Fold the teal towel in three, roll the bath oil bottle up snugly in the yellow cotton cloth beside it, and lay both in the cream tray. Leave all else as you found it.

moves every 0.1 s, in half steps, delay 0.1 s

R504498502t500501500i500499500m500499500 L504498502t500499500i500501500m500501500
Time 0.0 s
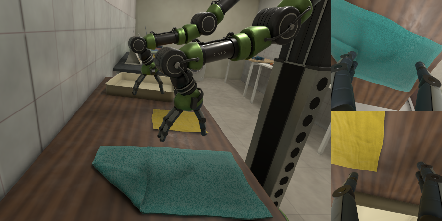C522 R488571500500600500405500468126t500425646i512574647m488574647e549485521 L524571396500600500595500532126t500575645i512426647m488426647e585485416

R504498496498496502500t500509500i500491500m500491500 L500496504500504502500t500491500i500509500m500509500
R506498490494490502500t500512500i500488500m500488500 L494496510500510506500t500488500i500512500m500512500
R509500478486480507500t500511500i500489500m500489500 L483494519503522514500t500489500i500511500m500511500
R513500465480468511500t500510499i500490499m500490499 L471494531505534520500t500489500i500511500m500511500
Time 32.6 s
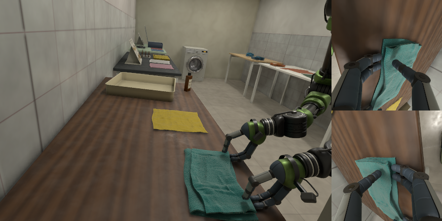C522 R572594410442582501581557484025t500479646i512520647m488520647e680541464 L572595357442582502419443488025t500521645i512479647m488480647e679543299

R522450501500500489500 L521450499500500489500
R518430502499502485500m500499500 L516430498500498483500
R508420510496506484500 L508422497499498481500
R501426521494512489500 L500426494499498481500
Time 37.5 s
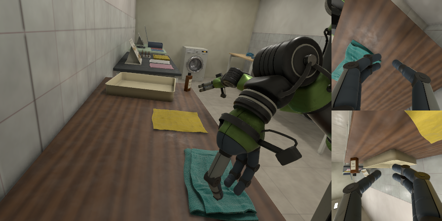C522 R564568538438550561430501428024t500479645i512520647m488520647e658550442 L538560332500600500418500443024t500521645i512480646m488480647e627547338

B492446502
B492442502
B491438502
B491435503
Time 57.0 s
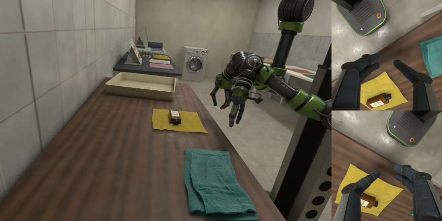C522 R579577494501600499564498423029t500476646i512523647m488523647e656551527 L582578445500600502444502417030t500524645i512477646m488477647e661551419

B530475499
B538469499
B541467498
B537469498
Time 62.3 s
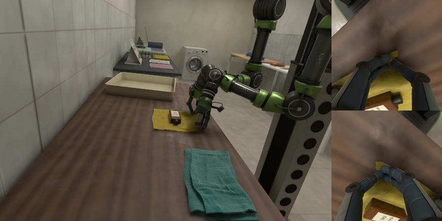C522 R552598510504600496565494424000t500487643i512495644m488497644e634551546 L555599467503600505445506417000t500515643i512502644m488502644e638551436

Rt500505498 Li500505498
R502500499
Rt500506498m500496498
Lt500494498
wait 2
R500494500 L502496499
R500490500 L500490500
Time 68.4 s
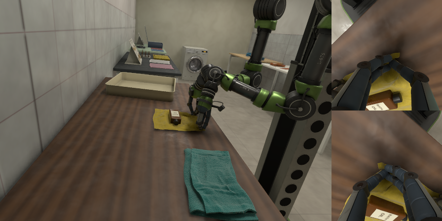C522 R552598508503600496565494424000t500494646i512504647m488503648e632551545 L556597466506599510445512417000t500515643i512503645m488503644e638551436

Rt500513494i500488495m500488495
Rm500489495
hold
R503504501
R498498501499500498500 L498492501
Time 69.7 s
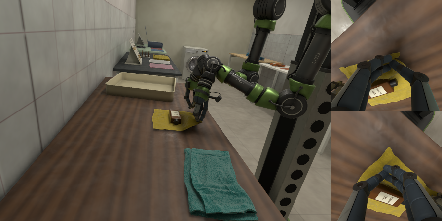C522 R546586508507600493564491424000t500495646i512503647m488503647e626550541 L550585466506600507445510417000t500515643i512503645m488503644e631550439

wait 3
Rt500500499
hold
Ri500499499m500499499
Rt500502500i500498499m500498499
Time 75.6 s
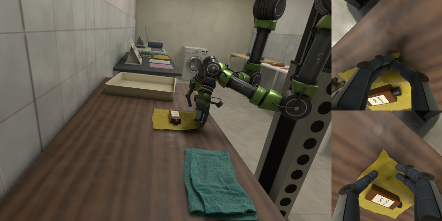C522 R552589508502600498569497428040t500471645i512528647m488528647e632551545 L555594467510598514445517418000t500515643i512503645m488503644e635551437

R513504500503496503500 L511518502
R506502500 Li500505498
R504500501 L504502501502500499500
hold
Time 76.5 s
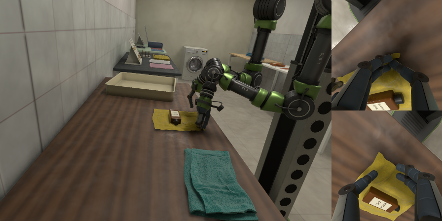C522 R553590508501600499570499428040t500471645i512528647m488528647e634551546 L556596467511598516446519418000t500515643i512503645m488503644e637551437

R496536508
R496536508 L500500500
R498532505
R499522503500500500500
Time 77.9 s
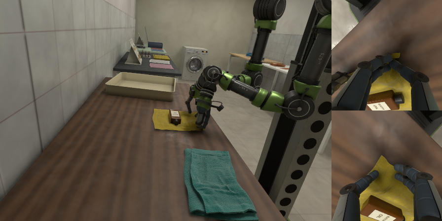C522 R552598509501600499570499428032t500475645i512523646m488524647e634551546 L556596468511598516446519418000t500515643i512503645m488503644e636551437

R499506496t500504500i500495500m500495500 L499498503
R501506496t500504501i500495500m500495500
R501506496497500497500i500495500m500495500 L499498503
R501506496t500503501i500495500m500495500 L501500502
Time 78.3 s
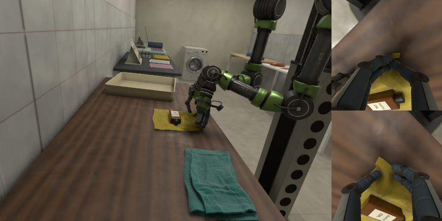C522 R551598509502600498570498428021t500480645i512517647m488517647e633551545 L555596468511598516446519418000t500515643i512503645m488503644e636551437

R501506496t500504500i500495500m500495500 L501500504
R501506496t500504500i500495500m500495500 L501500504
R501506496497500497500t500504500i500495500m500495500 L499498503
R501506496t500503501i500495500m500495500 L499498503
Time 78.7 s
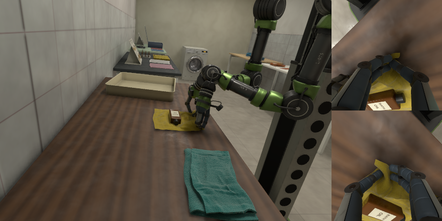C522 R550598508502600497570497428012t500484645i512512647m488513647e633551545 L555596469511598516446519418000t500515643i512503645m488503644e636551437

R499506496t500503501i500495500m500495500
R499506496499500496500t500503501i500495500m500495500 L501500504
R499506496t500503501i500495500m500494500
Rt500503501i500495500m500494500
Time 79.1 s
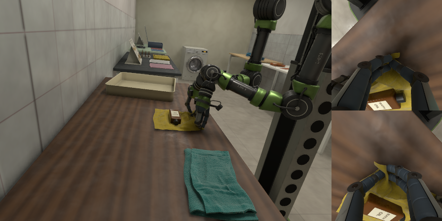C522 R550598508504600496569495428000t500489645i512506647m488507647e631551544 L555596469511598516446519418000t500515643i512503645m488503644e635551437

Rt500503501i500494500m500494500
R504506499t500504500m500495499
Rt500503499i500496498
Rt500508496i500492496m500492496 L500498500
Rt500512495i500489495m500489495
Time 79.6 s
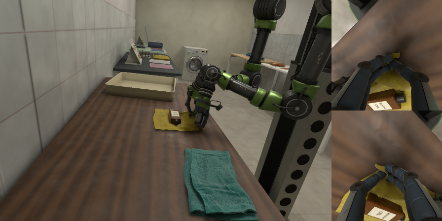C522 R550598507504600496569495428000t500491645i512503647m488504647e631551544 L555596469511598516446519418000t500515643i512503645m488503644e635551437

Rt500513495i500489495m500488495
Rm500489495
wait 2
R501500502499500498500 L497494499498502501500
R498492501497500497500 L493486498498504501500
R492476501496500495500 L488474496497506503500
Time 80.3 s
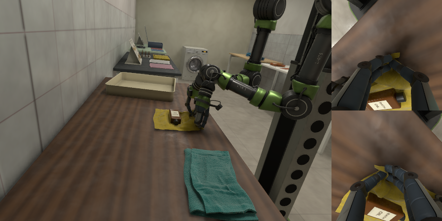C522 R549597507505600495569493428000t500492645i512503647m488503647e631551544 L554595469511598515444519419000t500515643i512503645m488503644e635551438

R484460501496500495500 L483462493497506503500
R478448503496500493500 L478454493494508502500
R473444503496500493500 L472452493494508502500
R466446501496500493500 L462452494496506501500
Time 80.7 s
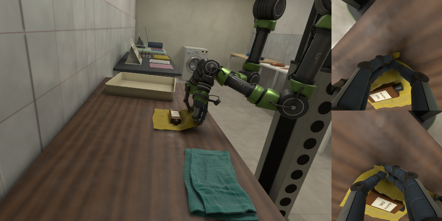C522 R545589508509599492569488429000t500492645i512503647m488503647e626550541 L549587468510599512440515421000t500515643i512503645m488503644e631550439

R458450500498500494500 L453452493497504499500
R453456497 L447456495499502496500
R453462497501500496500 L446460497
R461470498 L457468498
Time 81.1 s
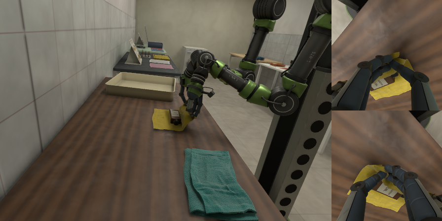C522 R537581507512599492569486429000t500492645i512503647m488504647e617549537 L540580467512599511440516422000t500515643i512503645m488503644e621549443

R474478498 L470478498499500498500
R487486500 L485486499
R496494499500500500500
hold
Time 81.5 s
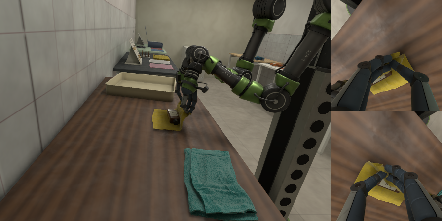C522 R534579507512599492568485429000t500492645i512503647m488504647e613548536 L537578467513599511440516422000t500515643i512503645m488503644e617548444

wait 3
R503498501
L504500501
hold
hold
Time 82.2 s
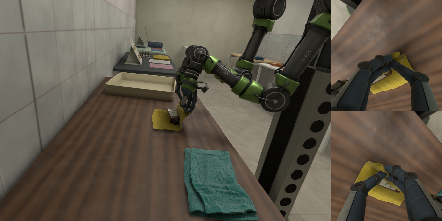C522 R534579507513599492568485429000t500492645i512503647m488504647e613548535 L537578467513599511440516422000t500515643i512503645m488503644e617548444

L502500499
hold
hold
R494500500 L494500500
R484500501499498498500 L483500500501500497500
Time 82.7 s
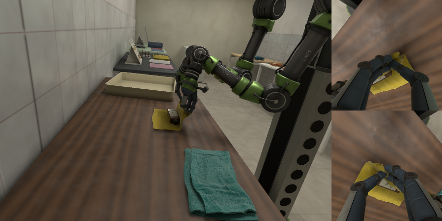C522 R533580507513599492568485429000t500492645i512503647m488504647e613548535 L537578467513599511440516422000t500515643i512503645m488503644e617548444

R466502501499498496500 L463500498
R452504502 L450504496501500496500
R443510501501500496500 L439510496501500496500
R443516501501500496500 L437518496500500494500
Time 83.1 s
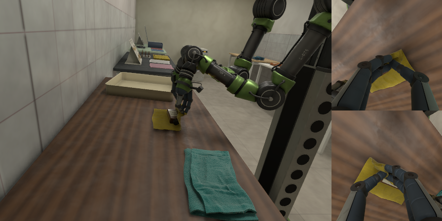C522 R525581507516598492569483429000t500492645i512503647m488504647e606546533 L528579466516598511440519422000t500515643i512503645m488503644e609545446

R449524501500500494500 L444526496501498496500
R458528500501500496500 L453534497501500496500t500494498
R466532499 L463540498
R474530498499500498500 L472542497
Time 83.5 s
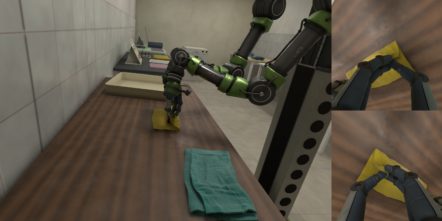C522 R518585507519598492568481429000t500492645i512503647m488504647e599543531 L520585466519598512441521422000t500514643i512503645m488503644e601542447

R483526500 L480538498500500500500m500505498
R489518499500500500500 L489532498
R496512499 L496524499i500506497
R500508500 L498516501t500493498
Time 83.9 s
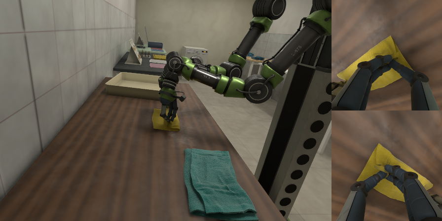C522 R515590507519598492568480429000t500492645i512503647m488504647e596542531 L517591465519597512441521422000t500514643i512503645m488503645e599541448

hold
hold
Lm500506497
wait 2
R503498501t500509496i500492496m500492496 L502496499t500495498i500503498m500503498
R503496501t500497498i500505498m500505498 L502494499t500503500i500490501m500489501
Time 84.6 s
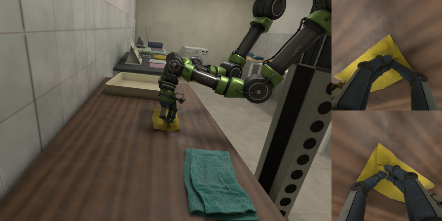C522 R515590507519598492568481429000t500492645i512503647m488504647e596542531 L517592465519598512441521422000t500514643i512503645m488503645e599541448

R501494504t500484500i500519499m500519499 L501492497t500511502i500480501m500479502
R499490504501500502500t500480501i500519500m500523500 L501488496t500515502i500476501m500473501
R500478506502500506500t500482501i500521500m500520500 L502478493498500507500t500512502i500478501m500478501
R500468506504500511500t500491500i500512500m500511500 L499466492494498513500i500485501m500486501
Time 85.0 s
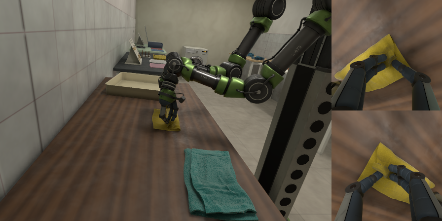C522 R515589508519598492568481429026t500477645i512519647m488521647e597542531 L516591465519598512441521422024t500525645i512484646m488483646e599541447

R493460504507500519500t500497500 L495460491490498520500
R480462505508502523500 L483458493487498524500m500497500
R456478502507504521500 L461472492488498521500
R437496503505504515500 L444488490490496514500
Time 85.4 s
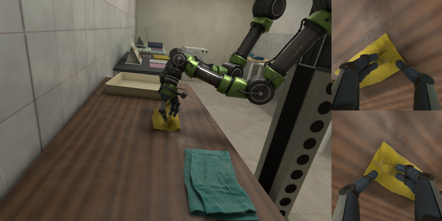C522 R512583509508600495569491428039t500471645i512528646m488528646e598542531 L514584463507600506440509420038t500528646i512473647m488473647e601542448

R436508503503504509500 L441500489494496508500
R450512502 L454504488497496503500
R473508501501502504500 L475502494
hold
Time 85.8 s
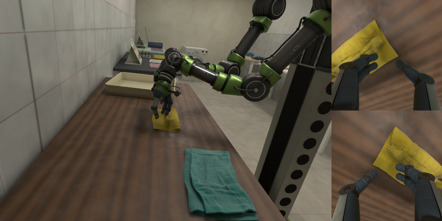C522 R501584509503600497568496427039t500471646i512528646m488528646e592539529 L504584461502600503442503419038t500528646i512473647m488473647e595539449

hold
hold
hold
hold
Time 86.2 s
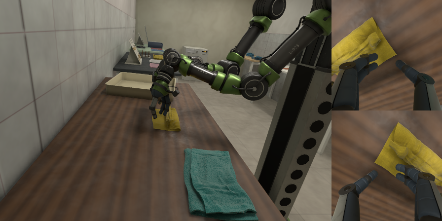C522 R501584509502600498568497426039t500471646i512528646m488528646e592539529 L504584461502600503442503419038t500528646i512473647m488473647e595539449

R500498500
R500498500
hold
hold
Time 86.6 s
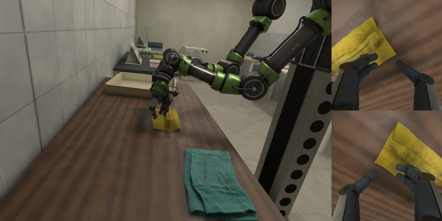C522 R501584509502600498568497426039t500471646i512528646m488528646e592539529 L504584461502600503442503419038t500528646i512473647m488473647e595539449

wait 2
R512498498499500496500 L513500506502500499500
R526498495496498495500 L524500515505502496500
R545500491493498492500 L543500527509502495500
R561500487490496489500 L557500535512504492500
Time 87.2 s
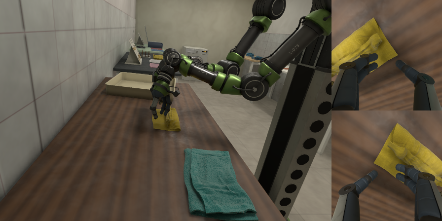C522 R504584508504600496568494427039t500471646i512528646m488528646e594540530 L507584464504600505441506419038t500528646i512473647m488473647e597540449

R569502485488496489500 L564504539514504491500
R568506487488496489500 L564508537512504492500
R556518491491498492500 L553520526508504493500
R543528496 L541528515505502496500
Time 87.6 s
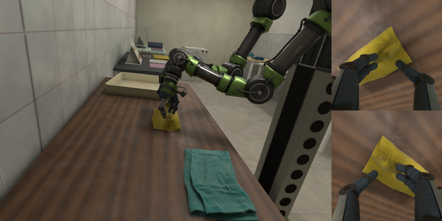C522 R516586506510599489569485429039t500471646i512528646m488528646e601544532 L518586470508599512440514421038t500528646i512473647m488473647e604543448

R523530499 L521530505
R504526499499500498500 L503526501
R487514498 L487516498
R474506498 L476506498
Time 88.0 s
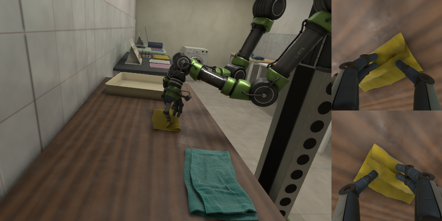C522 R518590505512599488569483429039t500471646i512528646m488528646e602544532 L519591471509599513440516422038t500528646i512473647m488473647e605544448

R468500498 L470500498
R466500499 L466498499
R466498499 L463498498500500500500
R466498499 L463498498
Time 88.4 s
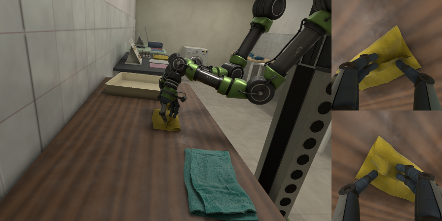C522 R512591505512599488569483429039t500471646i512528646m488528646e597542531 L514591471510599513440516422038t500528646i512473647m488473647e600542449

R465498497 L465498497
R466500499 L466500499
R468504498 L470504498
R472510499 L474510498
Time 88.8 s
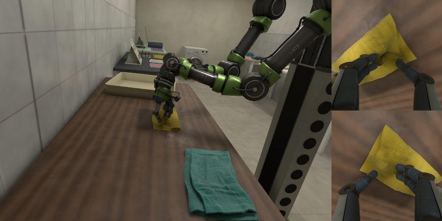C522 R506591505512599488569483429039t500471646i512528646m488528646e591539530 L508591470510599513440516422038t500528646i512473647m488473647e594538450

R480516498 L480516498
R487522500 L485522499
R492524501 L491520499
R496518501 L496518499
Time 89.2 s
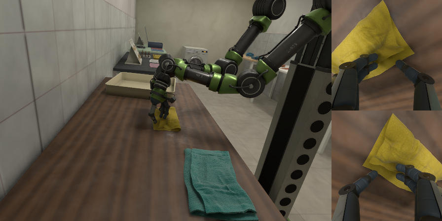C522 R502595505512599488569483429040t500471646i512528646m488528646e589537529 L504595470510599513440516422038t500528646i512473647m488473647e592537451

R500510500
R502504499
hold
R502498499
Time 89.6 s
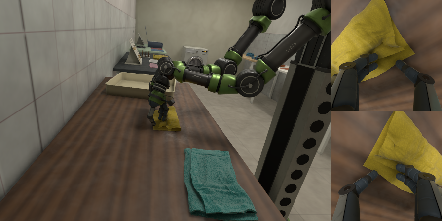C522 R501596505512599488569483429039t500471646i512528646m488528646e588537529 L503596470510599513440516422038t500528646i512473647m488473647e591537451

hold
hold
Ri500500501
hold
R504498501
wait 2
Ri500500499
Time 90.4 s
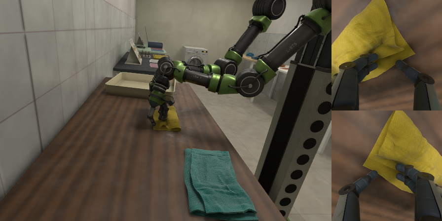C522 R502596505512599488569483429039t500471646i512527646m488528646e589537529 L503596470510599513440516422038t500528646i512473647m488473647e591537451

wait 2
R497498499 L497498499
R494496500 L494496496
R487494500503504501500 L489494491500496500500
R486490503503510503500 L487490486500490500500
R487490505506520504500 L489490481498480501500
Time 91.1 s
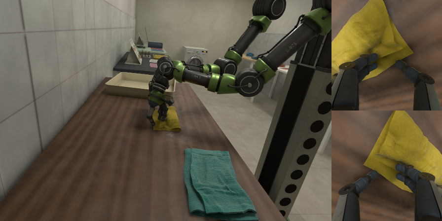C522 R500595505511599489567484428039t500471646i512527646m488528646e587536528 L501595469509599513442516420038t500528646i512473647m488473647e590536450

R492490507508528506500 L494490477498472501500
R495492510511534507500 L498490475498466501500
R498492511511536509500 L499488473498464501500
R498492511511536507500 L500490475498464501500
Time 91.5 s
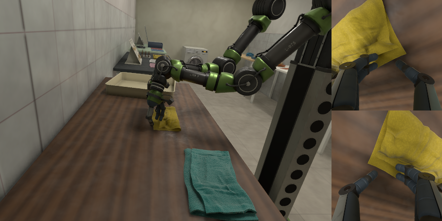C522 R498594507505600493553491416039t500471646i512527646m488528646e585535527 L500594465507599514457515411038t500528646i512473647m488473647e588535450

R499492511509532508500 L500490477498466501500
R501492508508526506500 L502492480498474501500
R502496506506518504500 L502494487498482501500
hold
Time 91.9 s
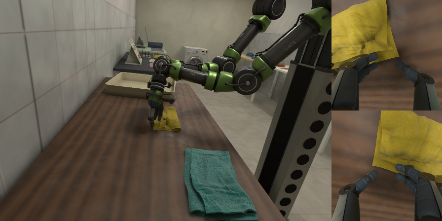C522 R498593508501600497539497408039t500471646i512527646m488528646e584534526 L500593461504599514472514405038t500528646i512473647m488473647e587534449

L501498497500496500500
hold
hold
R500500500500506500500 L502498499500494500500
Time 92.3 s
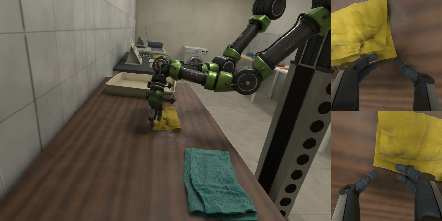C522 R497593508501600498537498407039t500471646i512527646m488528646e584534526 L500593461504599514475514404038t500528646i512473647m488473647e586534449

R500504500500512500500 L501498497500488500500
R500508500502522499500 L500498494500478500500
R500510500502530499500 L499498490500470500500
R502512499502530499500 L499498490500470500500
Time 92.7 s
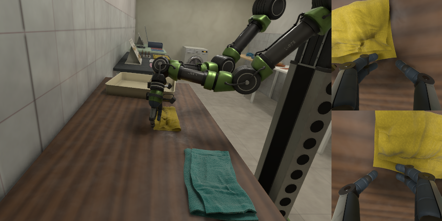C522 R497594508501600498528498404039t500471646i512527646m488528646e582532524 L500593460502599514483514402038t500528646i512473647m488473647e585533449

R506512498500526500500 L499498492500476500500
R510512499 L503498497500486500500
R513512500 L504498499
R513510502500502500500
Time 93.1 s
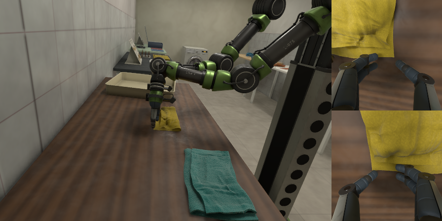C522 R498597508500600498515498401039t500471646i512527646m488528646e580531524 L499593459500599514497514401038t500528646i512473647m488473647e584532448

R509508501
hold
hold
hold
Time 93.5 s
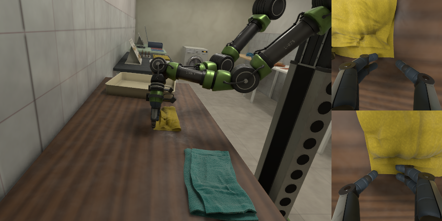C522 R499598508500600499514499401039t500471645i512527646m488528646e581531524 L499593459501599514497514401038t500528646i512473647m488473647e584532448

R502502499t500505500i500496500m500496500
R503502497
R503504497497500499500t500505500m500496500
R504504494t500505500i500496500m500496500
Rt500505500i500496500m500496500
